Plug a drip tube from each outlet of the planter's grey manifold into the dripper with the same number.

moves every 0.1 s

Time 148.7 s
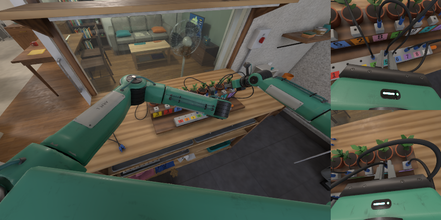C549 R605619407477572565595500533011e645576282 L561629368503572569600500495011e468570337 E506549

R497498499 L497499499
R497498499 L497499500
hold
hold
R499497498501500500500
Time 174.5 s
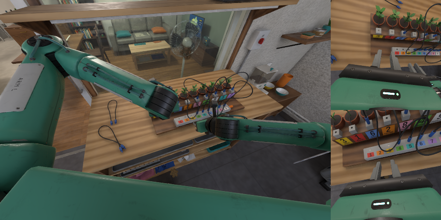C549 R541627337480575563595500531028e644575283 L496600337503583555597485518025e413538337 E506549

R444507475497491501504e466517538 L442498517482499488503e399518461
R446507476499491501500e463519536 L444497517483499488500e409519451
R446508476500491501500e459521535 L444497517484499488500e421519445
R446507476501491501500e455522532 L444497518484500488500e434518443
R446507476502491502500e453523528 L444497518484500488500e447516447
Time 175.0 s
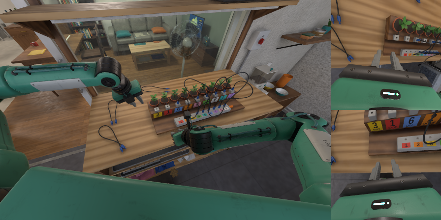C549 R511632324468575558588502547032e623586304 L464598348523594526592470526028e366548309 E506549

R446507476503491502500e451523524 L444499518482501489500e463514455
R447507477503491502504e449522520 L445501518480502491500
R448505481503492502500e450517518 L449509517476504493500
R450502488503492502500e453512515 L454518515472506495500
R455493502503491502500e464499514 L458529513470506496500
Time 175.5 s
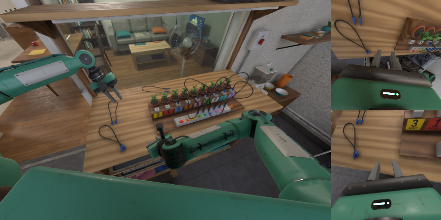C549 R481634315456571556580502560036e595597315 L435604358538590481589470535028e355554296 E506549

R459485516503491502503e473488514 L461537512470506497503
R463479527503491502500e480479514 L464541512472506501500
R466476532503492502500 L468544510475506505500
R474478529503494502500 L476547507480505507500
R482484520502495501500 L485548504485504508500
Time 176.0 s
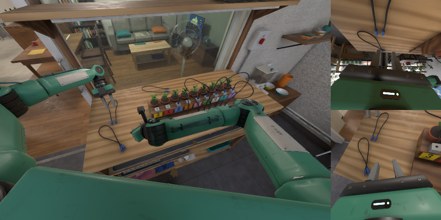C549 R463624329447567552570500571039e583588321 L417629363532572438592490537031e367564310 E506549

R491491510501497501500 L494542500491504508500
R498496502 L500531498496503507500
L502517498
hold
hold
hold
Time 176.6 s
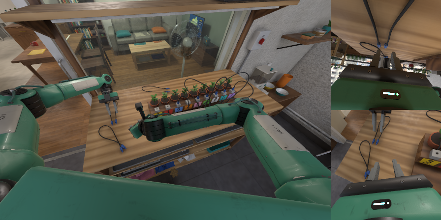C549 R461622331446566552569500572039e582586322 L416640364525570433594499534031e374571317 E506549

hold
hold
R502499498 L502499498
R503499498 L503499498e504498504
hold
L502498499
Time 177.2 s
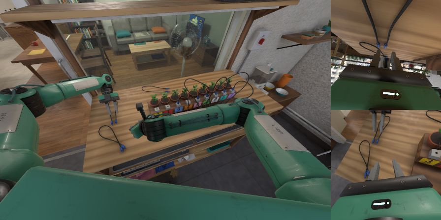C549 R462623331446566552569500572039e583586322 L417641363525570433594500534031e375570317 E506549

hold
hold
L505503488501501501491
L509507478501501501490
L507510480501500500500
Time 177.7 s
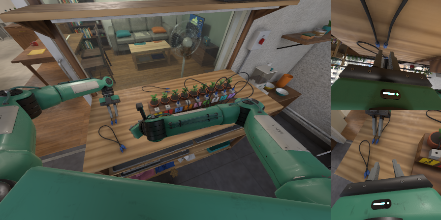C549 R462623331446566552569500572039e582586322 L419643358524571433594500533021e372570315 E506549

L504510489501500500500
L502509496
L502507499
L501507499
L501507498
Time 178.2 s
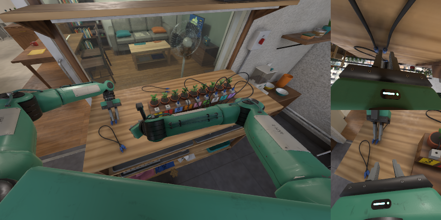C549 R462623331446566552569500572039e583586322 L420648356523571434594500533021e372573314 E506549

R501499498 L501504498
hold
hold
L501499499500500500479
hold
hold
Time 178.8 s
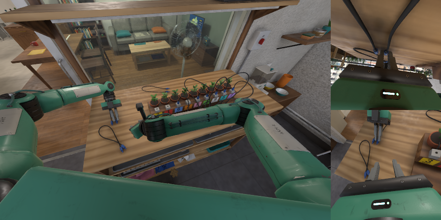C549 R462623331446566552569500572039e583586322 L420649356524571434594500533012e372573314 E506549

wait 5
L500499499
hold
hold
L500487499502500500500
L500473500504502498500
L499462500512505494500e483478487
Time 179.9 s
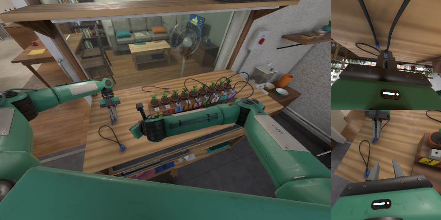C549 R462623331446566552569500572039e583586322 L420642357524574437595496531012e370571312 E506549

L499456501521508491500
L498453503530511490500
L497454504537513491500
L497455505539515493500
L498455506539516495500
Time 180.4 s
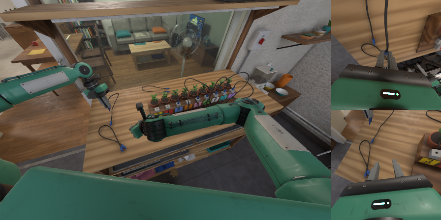C549 R462622331446566552569500572039e583586322 L418617360527595487596472494012e353559292 E506549

L499455507539517497500
L498455506538517499500
L498455505536516502500
L499456503534516505500
L501457496527518510500
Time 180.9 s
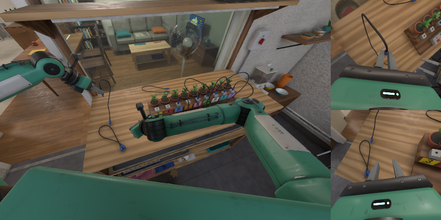C549 R462622331446566552569500572039e583586323 L416592363528586542587496450012e343557269 E506549

L503457489519519514500
L506459484515519516500
L507460479515519517500
L507459477516518517500
L507459477516518517500
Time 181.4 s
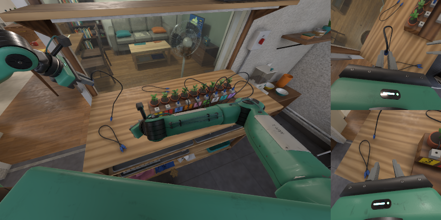C549 R462622331446566552569500572039e583586322 L419569353520578559558539429012e342555262 E506549

L507460478515519517500
L509462482515518518500
L512468493516517519500
L515476505515517519500
L517486519514516518500e506492520
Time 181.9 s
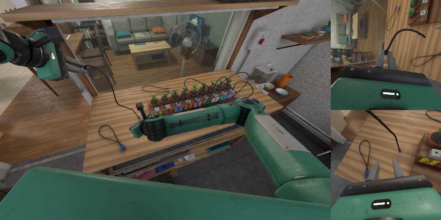C549 R462622331446566552569500572039e583586323 L425553350517565574513573433012e342553264 E506549

L518494528513514517500e508491525
L517496529509512515500e507493526
L516498525505511512500e508495525
L514498522502510510500e508495523
L512499519500509508500e507496520
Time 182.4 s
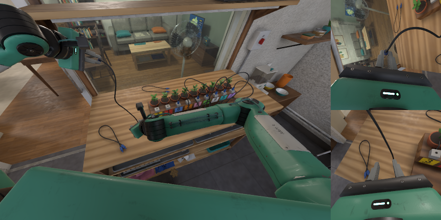C549 R462622331446566552569500572039e583586322 L433552365518561577479579442012e347549278 E506549

L510499515500507506500e507495516
L508499510500505504500e505496511
L504498504500503502500e503499506
hold
hold
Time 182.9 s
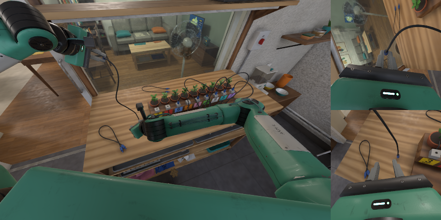C549 R462623331446566552569500572039e583586322 L435552369520562575471577444012e349548283 E506549

hold
hold
hold
hold
hold
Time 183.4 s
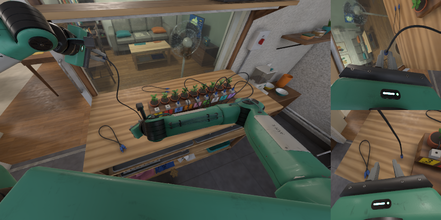C549 R462623331446566552569500572039e583587322 L435552369520562575471577444012e349548283 E506549

hold
R505509511499503498500
R509520524497506497500e503502499
R511529534496507496500e502503499
R511534539495508495500e499507498
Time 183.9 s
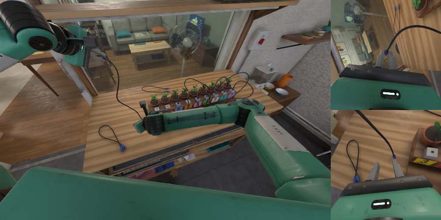C549 R465633343454571553575500566039e583587322 L435552369520562575471577444012e349548283 E506549

R505535536496507496500e493510498
R497532529498504498500e488510499
R493523518 L501499498
R495513509
R498504503500500500500
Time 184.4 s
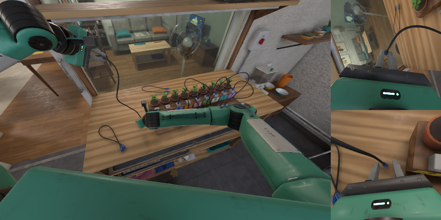C549 R464646355459574553578499562039e579592321 L435552369520562575471577444012e349548283 E506549

R500500499500500500461
hold
hold
hold
hold
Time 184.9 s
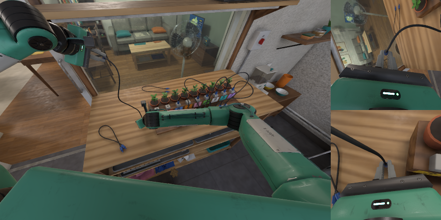C549 R463646355459574553578499562011e579592321 L435552369520562576471577444012e349548283 E506549

hold
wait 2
R503488497 L508506496500495496500
R506478493500501500500 L515515494499489491500
R514474483500502500500 L523524492499483486500
R523474473500503500500e519489500 L529531490498479482500
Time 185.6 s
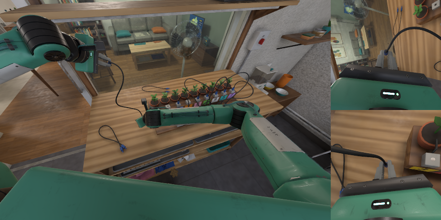C549 R466639351460574553579500561011e582590321 L441558367516561578491579440012e351549287 E506549

R531477465500505500500e524493497 L532534489498477480500
R536482458500505500500e526498494 L533535489497476478500
R537485455501505500500e526500493 L533536489495477476500
R538486458501506500500e524500492 L533536489492478475500
R541487467500506500500e529499490 L532535488491477475500
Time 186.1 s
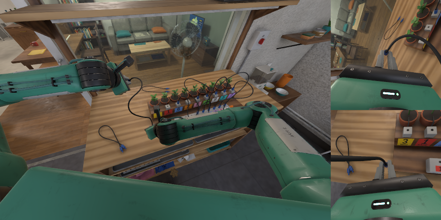C549 R485629330464573558585500553011e595588318 L458579362508562578549565443012e363554306 E506549

R545490479500506500500e537496487 L533535488491476475500
R550493496501506500500e547493481 L534535490493476476500
R554495509501505500500e555488474 L534535490494476476500
R556496515501505500500e557486468 L534535489494476477500
R556496517501506500500e555485464 L532534491495477478500
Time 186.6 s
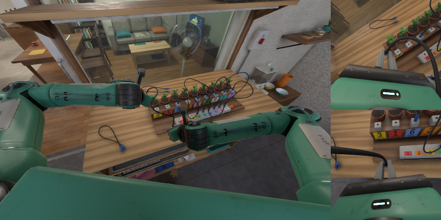C549 R512625329470573562590499544011e621583306 L476599357505570572592525470012e382569323 E506549

R556496518501506501500e552484459 L528533498496479481500
R554498519501505501500e548485456 L522533507497483484500
R552502521501505500500e540487458 L515530516498490490500
R546506524501505500500e529490465 L507525520500496496500
R531510531501504500500e514494482 L501518516500498498500
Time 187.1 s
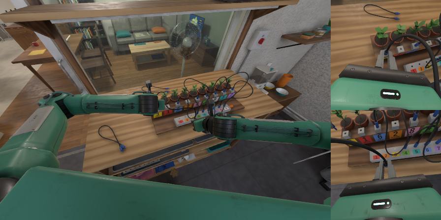C549 R541626342476571566594500535011e644575284 L487616363503572569600501495012e392584327 E506549

R515512537501503500500 L499511509
R501511538 L499506503
R492508534
R491504524
R494502513
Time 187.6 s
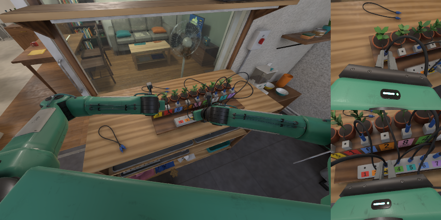C549 R543631360477571566595500533011e641577288 L487620365503572569600500495012e392586326 E506549

R497500505
L500498499
hold
hold
hold
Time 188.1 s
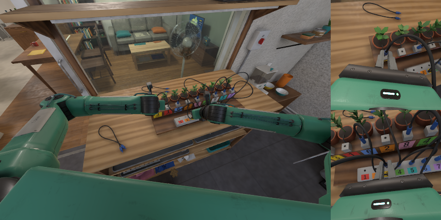C549 R542632362477571567595500533011e640577290 L487620365503572569600500495012e392586326 E506549

hold
L499499499
R498499499
hold
L499500499
hold
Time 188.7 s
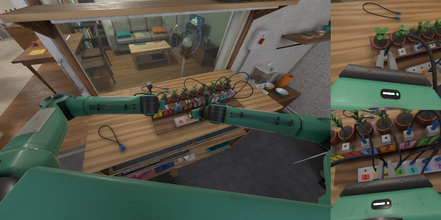C549 R542632362477571567595500533011e639577290 L487620365503572569600500495012e392586326 E506549

hold
hold
R500503498 L499504499
R501508498 L498508498
R500509498e499502501 L498509498
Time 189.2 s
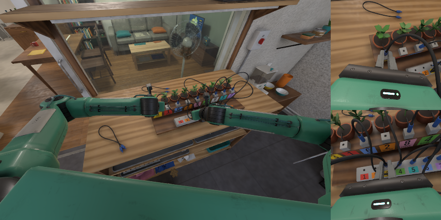C549 R542634361477571567595500533011e639579290 L486622365503572569600500495012e392587325 E506549

R500507499 L499508498
R500506499 L499507499
R500506499 L500506499
R500505498499500500500 L500506499
hold
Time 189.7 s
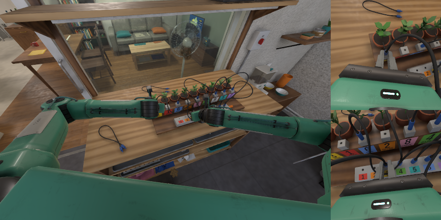C549 R542636362477570567595500533011e639579290 L486625365503571570600500495012e392588325 E506549

hold
hold
hold
hold
R500510499 L500510499
R500516499 L500517499
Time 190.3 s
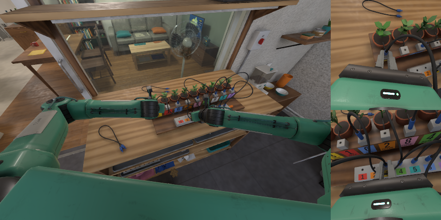C549 R542637362477570568594500533011e639580290 L486625365504571571600500495011e392589325 E506549

R500519499 L499520499
R500522500 L499522500
R500522500 L499519500
L499518500
R500512499 L499513500e501499501
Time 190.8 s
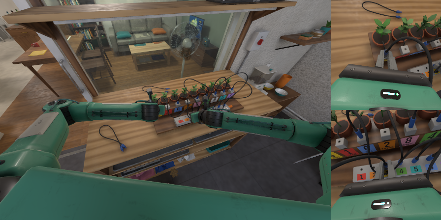C549 R542638364476568569594499533011e639582292 L487627367504568573600499495011e392591326 E506549

R500506499 L499506500e500495502
R500501499 L499501500
R500497499 L498497500
R500496498
L498496499
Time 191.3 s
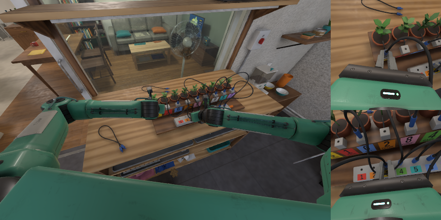C549 R542638362477571566594500533011e639580290 L486626364504572569600499495011e392589324 E506549

hold
hold
R500497498501500500514 L498498499501500501514
R500498498 L498499499
R500499498 L498499499501499500500
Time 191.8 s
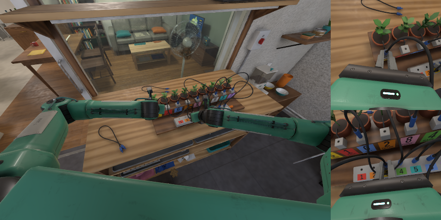C549 R542638362477571566594500533011e639581289 L486627364504572569600500495011e391589324 E506549

R501497497 L498498498
R503490490 L498490491
R505480480 L498480481
R505470470e512485489 L497470470
R503465462e513481489 L494464464499500500500e500486505
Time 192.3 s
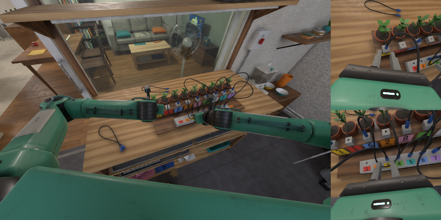C549 R544628352477571567594500533025e643577286 L485616355504572569600499495025e391587325 E506549

R492471461499498500500 L488469464494498499500e495487502
R478481463497495500503 L481478467488496497500e488490496
R462495467496492499500 L475493472479493493500e477497486
R452507471495489499500 L471506477471490490500e468502477
R447512473495488500500 L469513480469489488500
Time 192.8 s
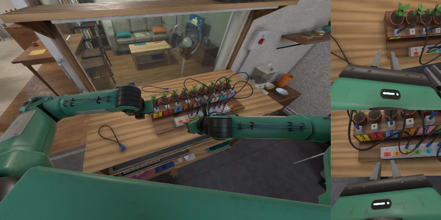C549 R527623334469575558589502546028e638574293 L473611340507591540599488510025e382583320 E506549

R446514472496489501504 L470515479470488487503
R446514472499489502500 L470515479473489486500
R446514473502490502500e456525528 L470515480475491486500
R447514473504491502500e453526525 L470515480475492487500
R447513474504490502504e452526521 L471515481474491489500
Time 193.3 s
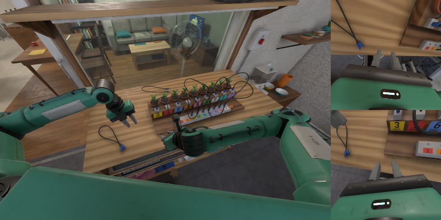C549 R497632319456573552578504562036e615588309 L457620329529596494589476537028e360583297 E506549

R448509478504490502500e453522518 L471516481473492491500
R451501484504491502500e455513516 L471515481473493493500
R455488493504491502500e460500516 L471515481472494495503
R459477502504491502503e469488517 L471516482472495496500
R468474507504492502500e477483514 L475520484475496498500
